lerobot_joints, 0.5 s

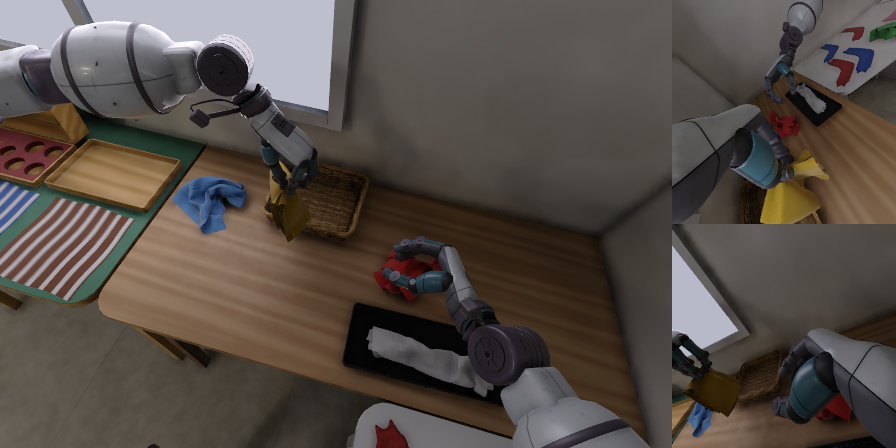R joints 100 77 -89 118 103 -13 44, 674 -216 200, 2 86 -52, 100 -3 0, 37, tips 21 29 153, 30 87 154, 6 87 154. L joints 116 44 -83 102 105 -62 -29, 704 53 250, 1 1 -100, -12 99 0, 0, tips 22 -43 154, 30 -62 155, 5 -64 156. Torso joints 409. Base. Camera 314 -219 777, 54 22 -81, 46 -88 7
{"right_j1.pos": 100.5, "right_j2.pos": 77.4, "right_j3.pos": -88.6, "right_j4.pos": 117.6, "right_j5.pos": 102.8, "right_j6.pos": -12.5, "right_j7.pos": 43.8, "right_grip.pos": 31, "right_thumb_x.pos": 21.1, "right_thumb_y.pos": 29.1, "right_thumb_z.pos": 153.1, "right_index_x.pos": 29.8, "right_index_y.pos": 87.0, "right_index_z.pos": 154.3, "right_middle_x.pos": 5.8, "right_middle_y.pos": 86.8, "right_middle_z.pos": 154.0, "left_j1.pos": 115.9, "left_j2.pos": 44.4, "left_j3.pos": -82.5, "left_j4.pos": 102.3, "left_j5.pos": 105.1, "left_j6.pos": -62.3, "left_j7.pos": -28.7, "left_grip.pos": 0, "left_thumb_x.pos": 21.8, "left_thumb_y.pos": -42.6, "left_thumb_z.pos": 154.2, "left_index_x.pos": 29.9, "left_index_y.pos": -62.3, "left_index_z.pos": 154.8, "left_middle_x.pos": 5.5, "left_middle_y.pos": -63.8, "left_middle_z.pos": 155.6, "t1.pos": 409.0, "forward.pos": 0.0, "left.pos": 0.0, "turn_left.pos": 0.0}

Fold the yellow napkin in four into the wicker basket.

{"right_j1.pos": 100.4, "right_j2.pos": 77.4, "right_j3.pos": -88.6, "right_j4.pos": 117.6, "right_j5.pos": 103.0, "right_j6.pos": -12.5, "right_j7.pos": 43.6, "right_grip.pos": 32, "right_thumb_x.pos": 21.2, "right_thumb_y.pos": 29.2, "right_thumb_z.pos": 153.2, "right_index_x.pos": 29.7, "right_index_y.pos": 87.0, "right_index_z.pos": 154.3, "right_middle_x.pos": 5.8, "right_middle_y.pos": 86.8, "right_middle_z.pos": 153.9, "left_j1.pos": 115.5, "left_j2.pos": 41.7, "left_j3.pos": -81.6, "left_j4.pos": 92.6, "left_j5.pos": 109.2, "left_j6.pos": -66.2, "left_j7.pos": -39.0, "left_grip.pos": 0, "left_thumb_x.pos": 22.7, "left_thumb_y.pos": -61.2, "left_thumb_z.pos": 148.7, "left_index_x.pos": 29.2, "left_index_y.pos": -51.6, "left_index_z.pos": 151.1, "left_middle_x.pos": 6.0, "left_middle_y.pos": -57.9, "left_middle_z.pos": 152.3, "t1.pos": 409.1, "forward.pos": -0.2, "left.pos": -0.1, "turn_left.pos": 0.0}
